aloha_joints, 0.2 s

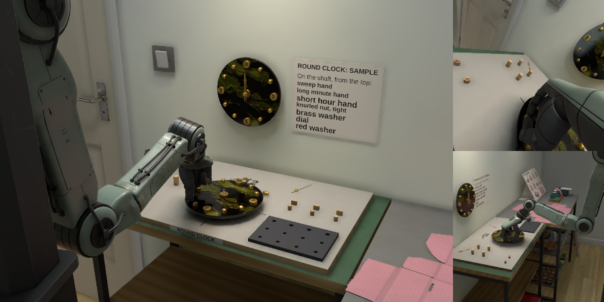R joints 18 2 106 15 -74 -24, 572 -89 895, 1 0 -100, 99 10 1, 0, tips 23 41 128, 25 67 130, 8 53 80, -13 50 71. Torso joints 741. Base. Camera -573 -467 1517, 90 22 -38, 23 -97 -2
[0.317, 0.039, 1.852, 0.260, -1.288, -0.413, 0.00, 0.023, 0.041, 0.128, 0.025, 0.067, 0.130, 0.008, 0.053, 0.080, -0.013, 0.050, 0.071, 0.741, 0.000, 0.000, 0.000]

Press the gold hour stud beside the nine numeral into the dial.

[0.318, 0.040, 1.841, 0.261, -1.286, -0.420, 0.00, 0.022, 0.045, 0.127, 0.026, 0.063, 0.129, 0.008, 0.053, 0.080, -0.013, 0.050, 0.072, 0.741, 0.000, 0.000, 0.000]
